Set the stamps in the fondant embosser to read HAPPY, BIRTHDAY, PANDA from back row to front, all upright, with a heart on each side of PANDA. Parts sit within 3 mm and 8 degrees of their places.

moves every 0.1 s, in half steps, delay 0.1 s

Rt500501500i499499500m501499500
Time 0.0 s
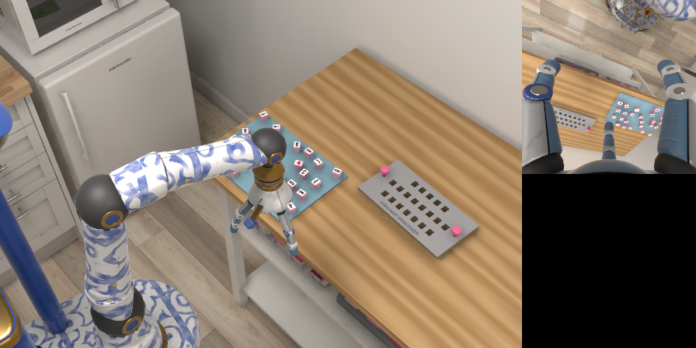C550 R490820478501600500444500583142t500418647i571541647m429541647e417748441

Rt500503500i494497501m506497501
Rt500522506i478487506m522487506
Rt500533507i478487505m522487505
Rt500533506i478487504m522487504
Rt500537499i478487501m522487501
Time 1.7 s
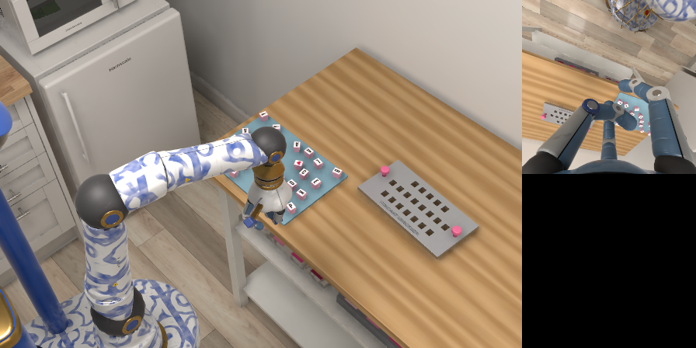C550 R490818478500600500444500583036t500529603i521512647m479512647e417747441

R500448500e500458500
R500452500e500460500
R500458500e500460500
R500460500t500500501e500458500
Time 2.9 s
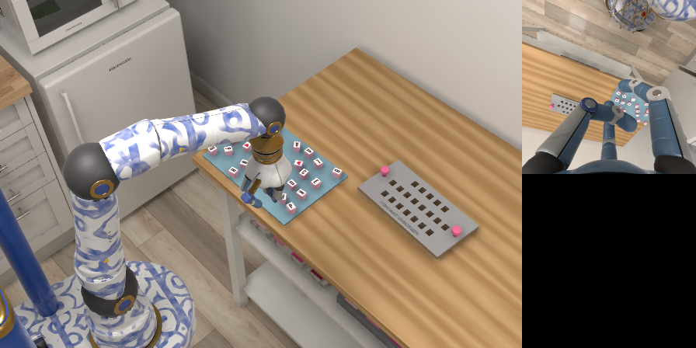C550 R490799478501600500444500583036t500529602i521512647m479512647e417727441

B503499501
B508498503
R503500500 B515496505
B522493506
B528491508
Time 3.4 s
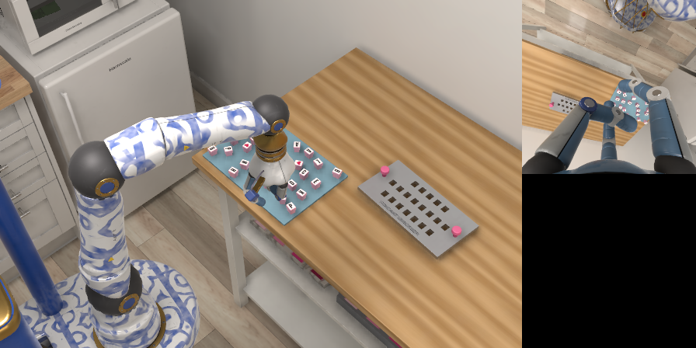C550 R493799480501600500444500583036t500529602i521512647m479512647e420727442

B533490511
B538489512
B541488513
B544487514
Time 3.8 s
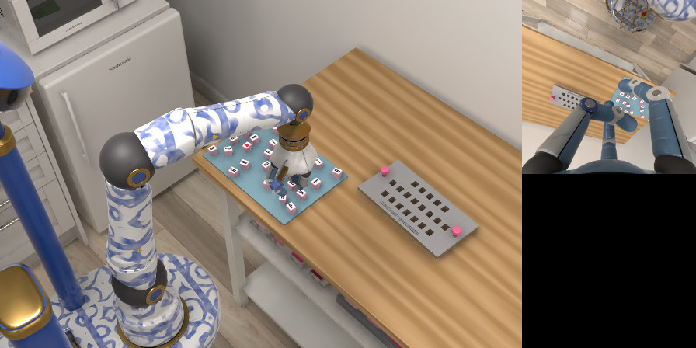C550 R505799487501600500441500581036t500529602i521512647m479512647e434727447

B546487514
B546487514
B545487514
B543487514
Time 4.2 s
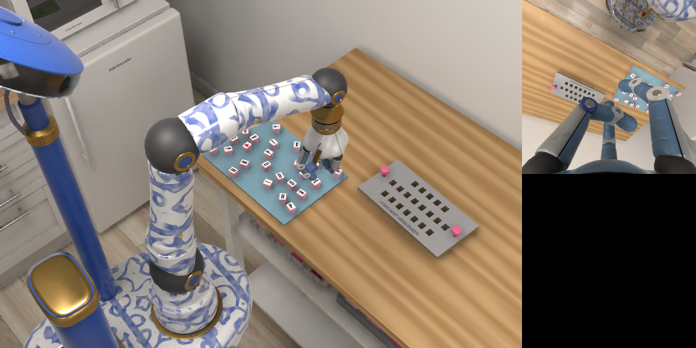C550 R521799498501600500438500578036t500529602i521512647m479512647e452727455

B540488513
B537489511
B532491510
B525493508
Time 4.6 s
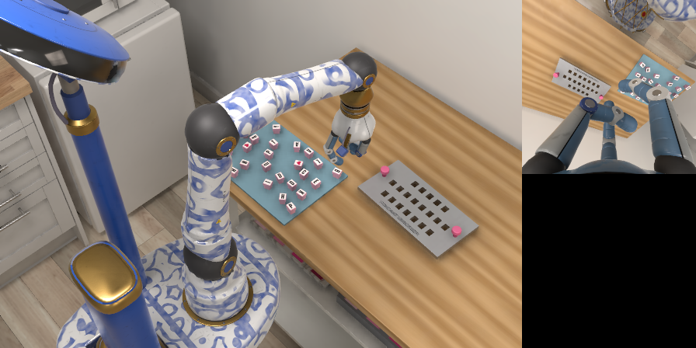C550 R536799508500600500435500576036t500529602i521512647m479512647e468727463

B519494506
B513496504
hold
hold
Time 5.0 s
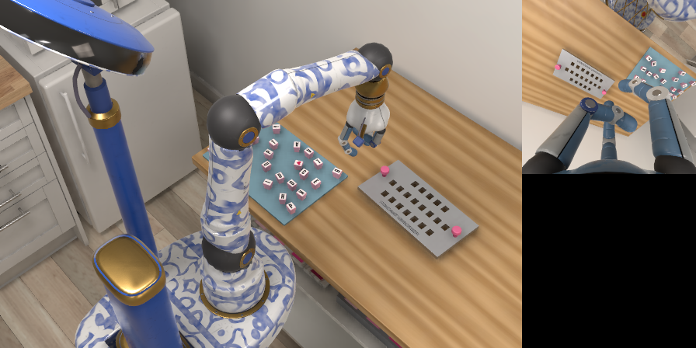C550 R543799514500600500433500575036t500529602i521512647m479512647e476727467

hold
hold
hold
hold
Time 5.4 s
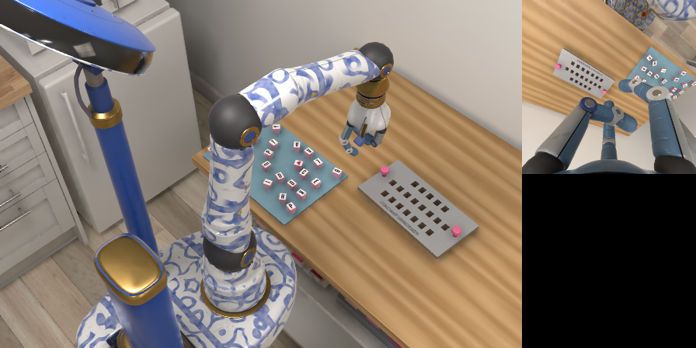C550 R543799514501600500433500575036t500529602i521512647m479512647e476727467

R493500504500504500500
R481506512500512500500
R456528528500526500500
R428558545500540500500
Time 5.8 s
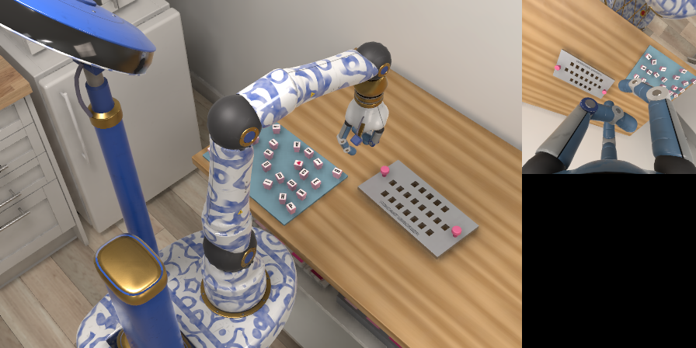C550 R541800515501600500437500577036t500529602i521512647m479512647e476727466

R407612561500554500500
R395658569500562500500
R388690572500566500500
R385698572503568500500
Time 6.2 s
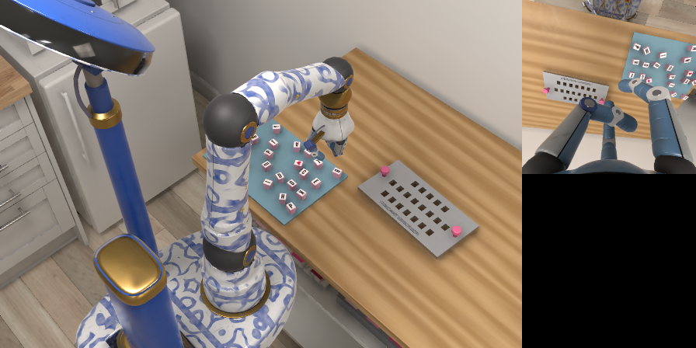C550 R523822527501600499469501595036t500529602i521512646m479512646e475727469

R382680572503568500500
R385644569503564500500
R397590562503558500500e473536593
R413544553503550500500
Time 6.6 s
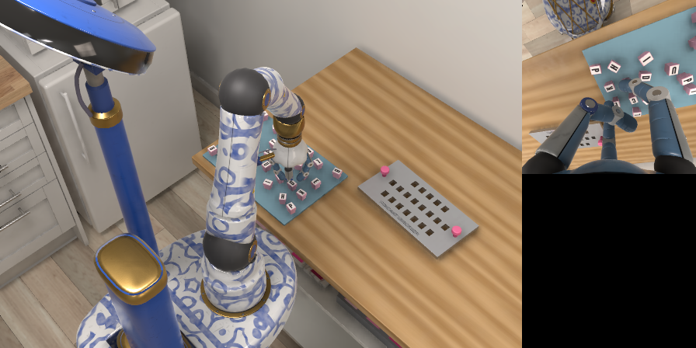C550 R498860542500600498518502598036t500529602i521512646m479512646e479734494

R442514538506534500500
R472506520504518502500
R491502508
R497500503
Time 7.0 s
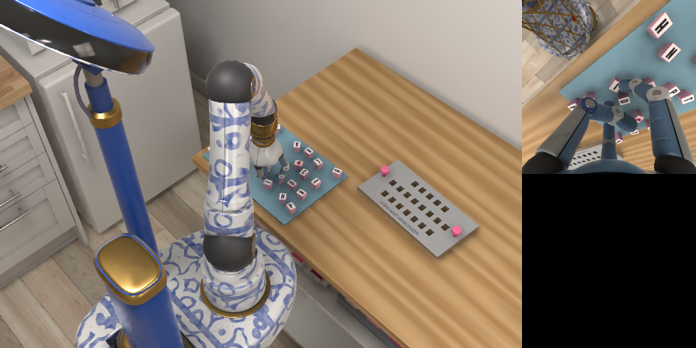C550 R485866550500600500543500590036t500529602i521512646m479512646e473738502

hold
hold
hold
hold
R501502501
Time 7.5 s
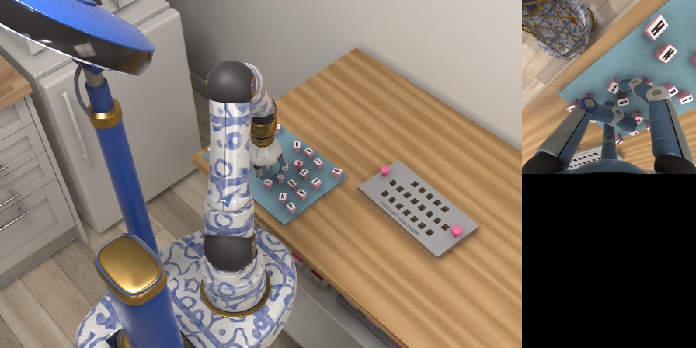C550 R484866550500600500544500590036t500529602i521512646m479512646e473738502

R504506502499502499500
R503508500
R500510500
R500510500
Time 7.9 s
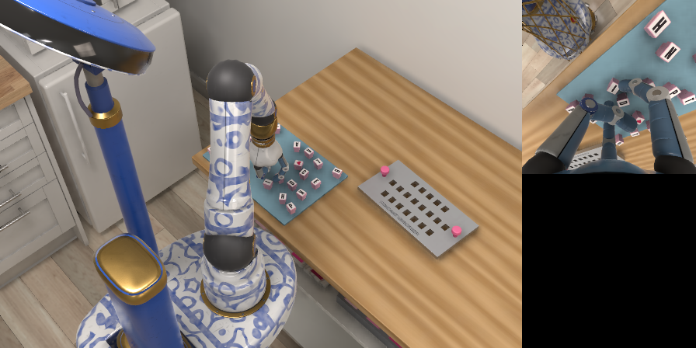C550 R485868551500600500544500590036t500529602i521512646m479512646e473739503

R500510500
R501512499
R501512499
R500510500
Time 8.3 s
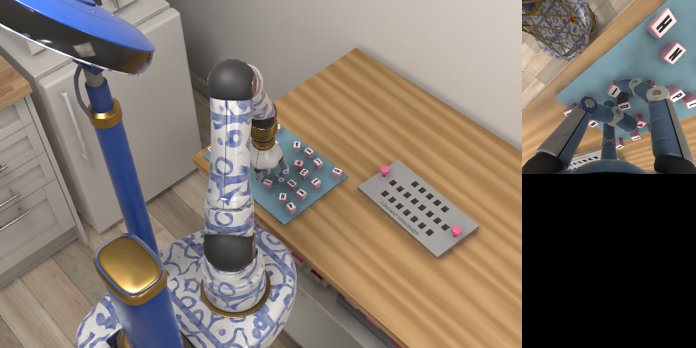C550 R485870551500600500544500590036t500529602i521512646m479512646e473740505

R500510500
R500508500
R500504500
R500502500
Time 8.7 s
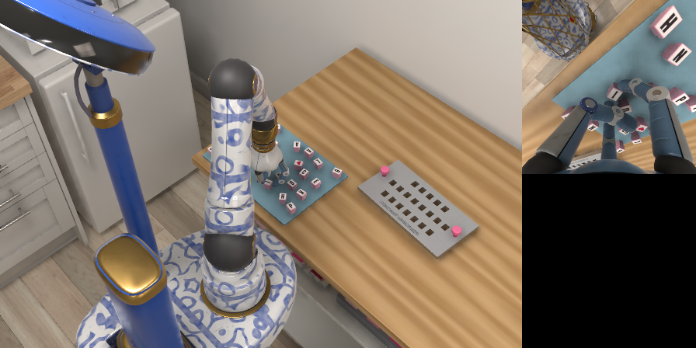C550 R485872551500600500544500590036t500529602i521512646m479512646e473741507

hold
hold
Ri495497501m505497501
hold
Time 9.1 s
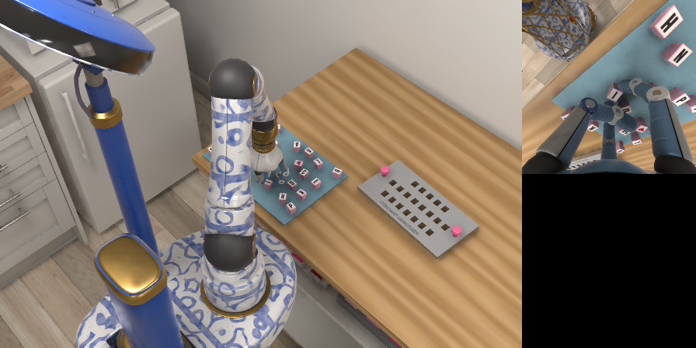C550 R485872551500600500544500590036t500529602i521512647m479512646e473741507

hold
Ri495497501m505497501
hold
Ri495498500m505498500
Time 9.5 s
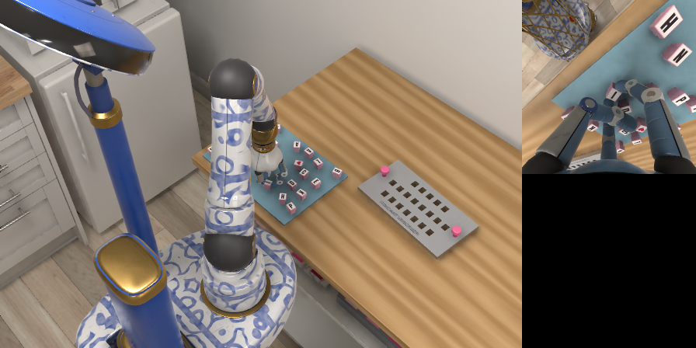C550 R485872551500600500544500590030t500529602i518509649m482509649e473741507

Ri494499500m506499500
Rm506500500
Ri493500500m508501500
Ri491500498m509500498
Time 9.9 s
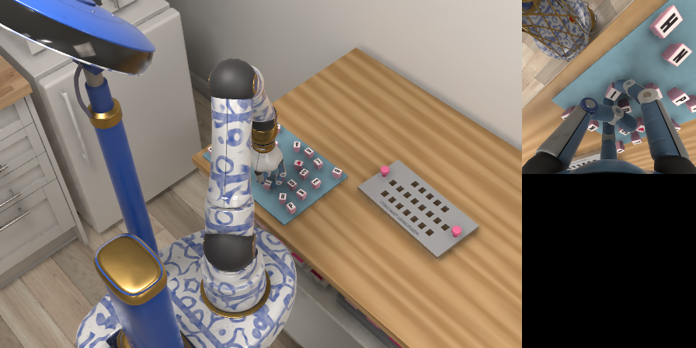C550 R485872551500600500544500590028t500529602i517509650m483509650e473741507

hold
hold
R500472500
R501446499
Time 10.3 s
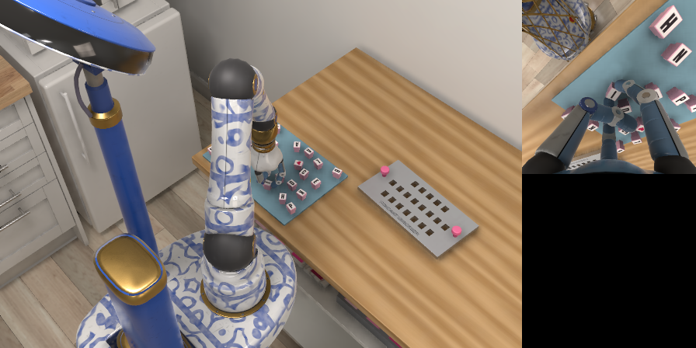C550 R485872551500600500544500590028t500529602i517509651m483510651e473741507

R507446499500504500500
R518466500500514500500
R548478500500532500500
R575486498500550500500
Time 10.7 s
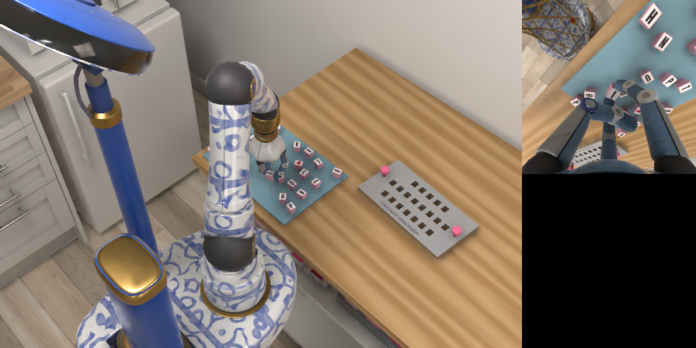C550 R488862551500600500551500586029t500529602i517509651m483510651e473737500

R599492498501566501500
R613498498501576501500
R619500499500580500500
R619500499500582500500
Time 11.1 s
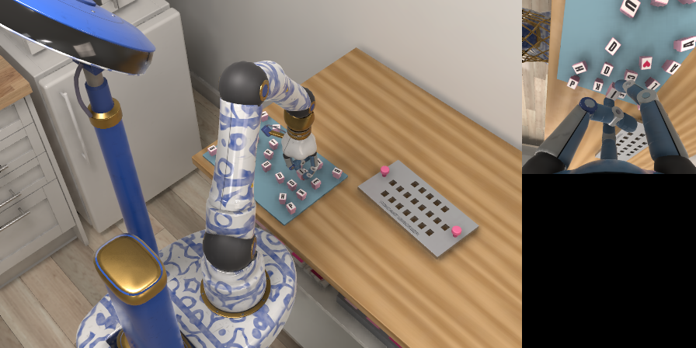C550 R510861550499600501587500550029t500529602i517509651m483510651e479738501

R621498498500582500500
R621498498500580500500
R621500497500580500500
R619500499500580500500
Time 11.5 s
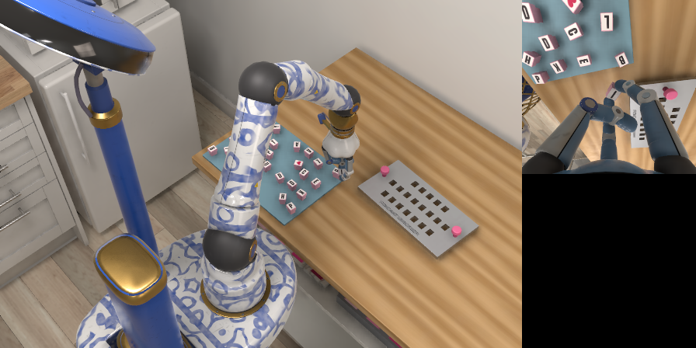C550 R536860550498600500600502491029t500529602i517509651m483510651e488744508

R621502498500582500500
R618504497501578499500
R608512498501570499500
R589518498500560500500
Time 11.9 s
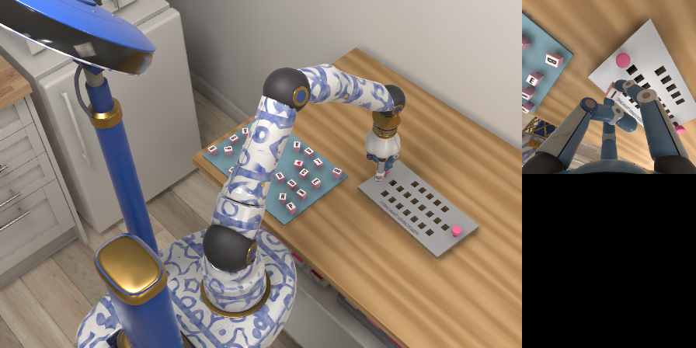C550 R561861549498600501578502437028t500529602i517509651m483510651e499755514

R558520499500540500500
R530516500500520497500
R511508501500508497500
R503502500
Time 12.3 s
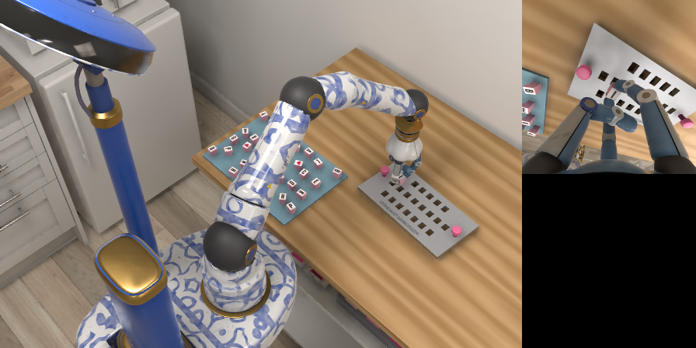C550 R572865549498600501559502419029t500529602i517509651m483510651e508764518

R500500500501500499500
hold
hold
R499500499
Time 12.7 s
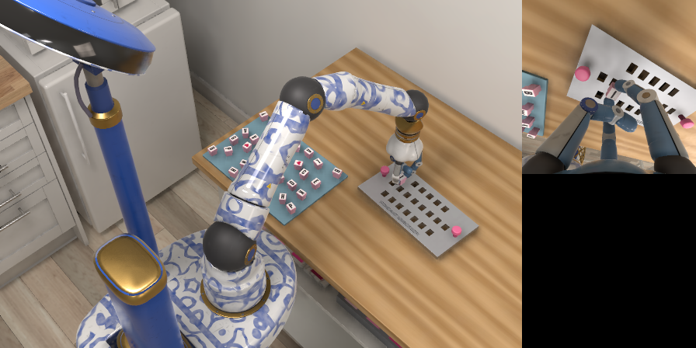C550 R573865549499600502559502419028t500529602i517509651m483510651e508764518

R500504497
R500508497
R500510494501500499500
R500510494
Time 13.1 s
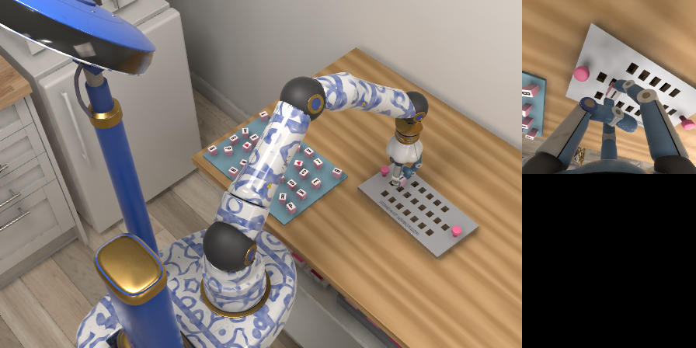C550 R573866549499600502559502419029t500529602i517509651m483510651e508764518

R502510496
R500510497
R500512500
R500510500
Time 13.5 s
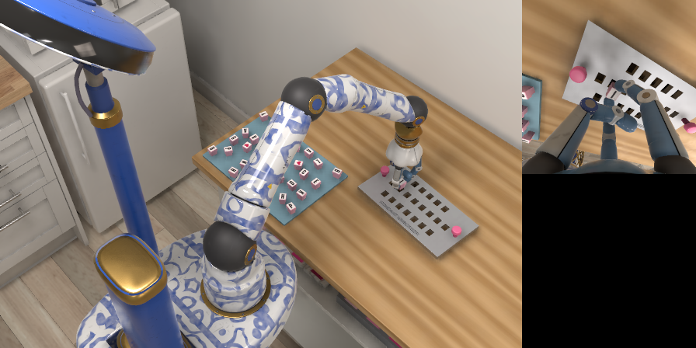C550 R573869548499600502559502419029t500529602i517509651m483510651e508765518

R500508500
R500504500
R500504500
R500506500
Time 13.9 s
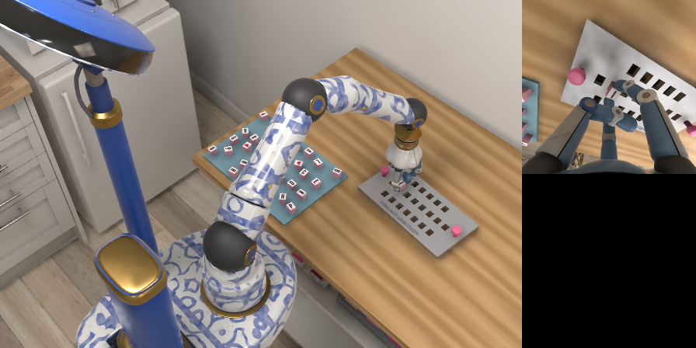C550 R573870548500600502559502419029t500529602i517509651m483510651e509766518

R500508500
R500508500
R500506500
hold
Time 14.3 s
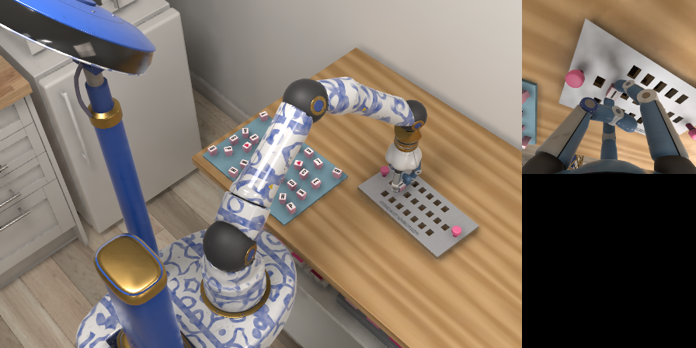C550 R573872548500600502559502419029t500529602i517509651m483510651e509766518

hold
hold
Ri502501500m498501500
Ri504502500m496502500
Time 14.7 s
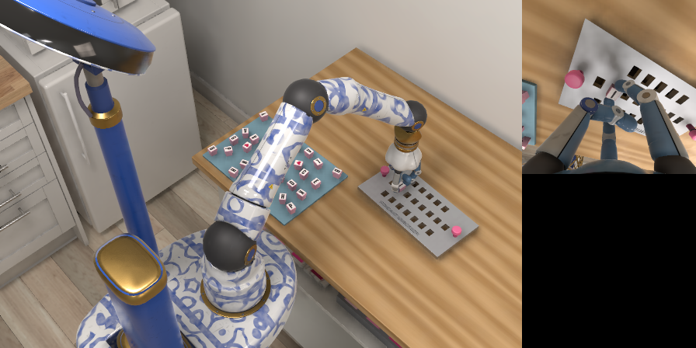C550 R573872548500600502559502419029t500529602i517509651m483510651e509767518

Ri505503500m495503500
hold
Ri501501499m499501499
Ri502502499m498501499
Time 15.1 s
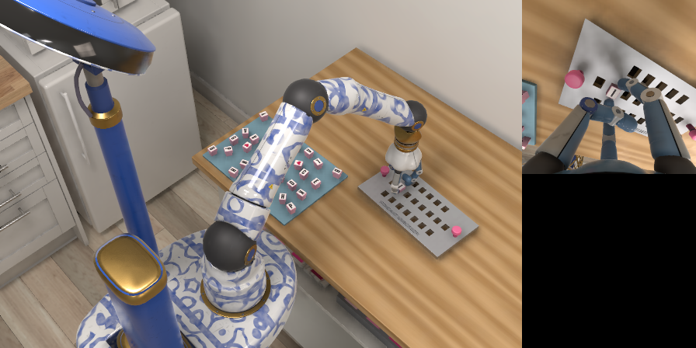C550 R573872548500600502559502419036t500529602i521512651m478512651e509767518

Ri502502499m497502499
Ri502502499m497502499
Ri501501498
Rm500500498
Ri499499498m501499498
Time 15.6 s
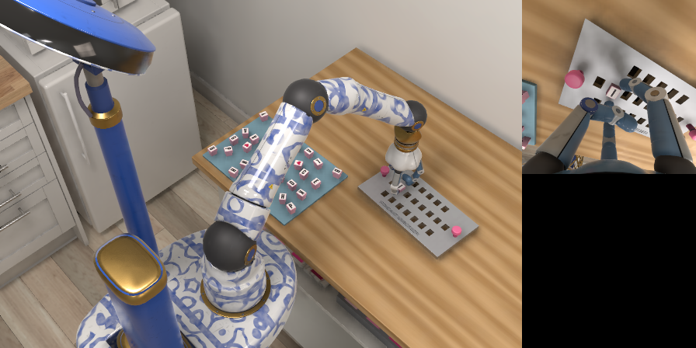C550 R573872548500600502559502419039t500529602i523513648m476514649e509767518

Rm502499498
R500496500i499499499
R500480500m501499499
R497464500
R491464502500494500500
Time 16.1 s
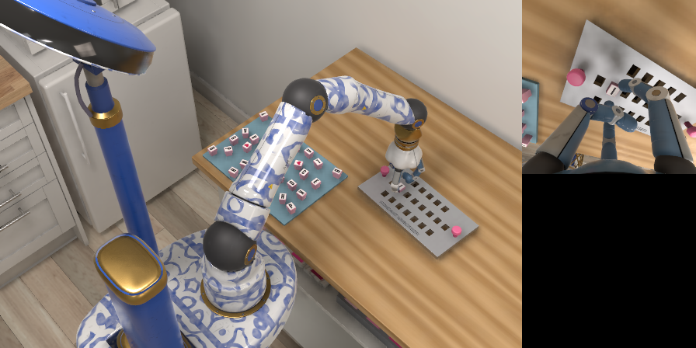C550 R573870548500600502559502419036t500529602i522512647m478512647e509766518

R481474509500484500500
R455484524500464500500e470480502
R425494537500442500500e457476506
R402498549499422499500
